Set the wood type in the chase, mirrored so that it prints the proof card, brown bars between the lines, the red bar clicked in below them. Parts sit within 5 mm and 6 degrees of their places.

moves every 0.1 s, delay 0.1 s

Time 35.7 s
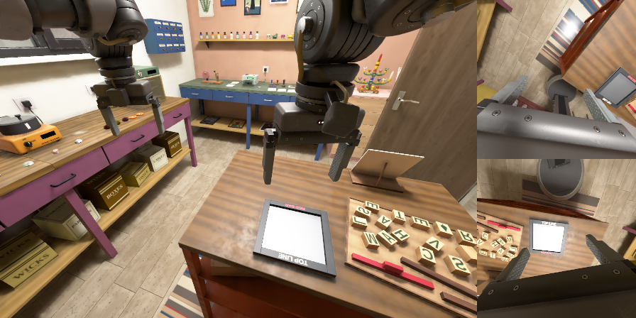C534 R525550313500600500400500494110e580470276 L430551364500600501600500506110e423492304 E496534

R500478503e505476490 L500477504e493469490
R500480503e506477491 L500480504e490470490
R499481502e506477491 L500481504e489471490
R499480501e506476491 L499479504e490470490
R500480501e506476491 L499479503e490470490
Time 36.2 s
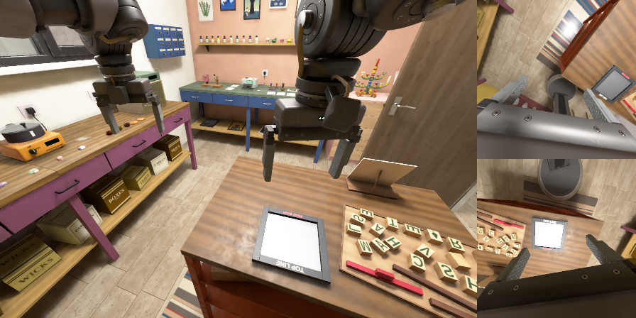C534 R525550313500600500400500494110e580471276 L430551365500600501600500506110e424493304 E496534

R500480501e506477491 L500479503e490470490
R500480502e506477491 L500480504e489470490
R500483502e506477492 L500483505e487471490
R500488502e507480494 L500488504e483474491
hold
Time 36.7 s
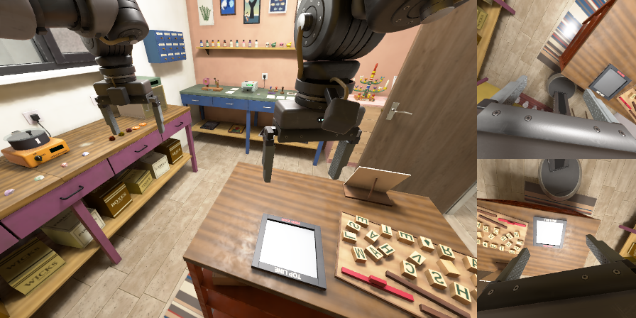C534 R525551314500600500400500494110e580471277 L430553365500600501600500506110e422492305 E496534

L499499504
hold
hold
hold
E498501
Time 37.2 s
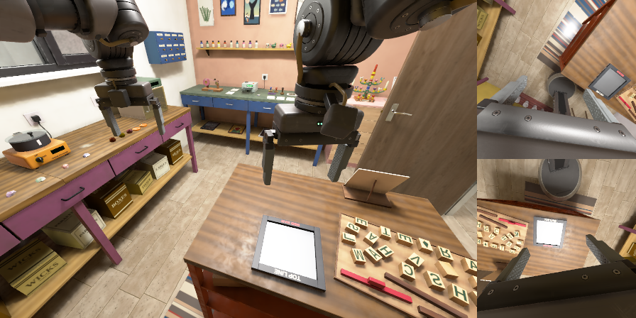C534 R525551313500600500400500494110e580471277 L430553365500600501600500506110e422493305 E496534

E482509
E452522
E418538
E392551
E382555
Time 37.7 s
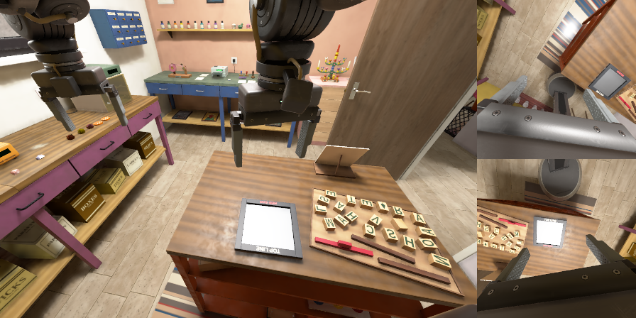C541 R502549319500600500405500467110e564468299 L396550343500600501595500533110e405490283 E481542

E391551
E418538
hold
hold
hold
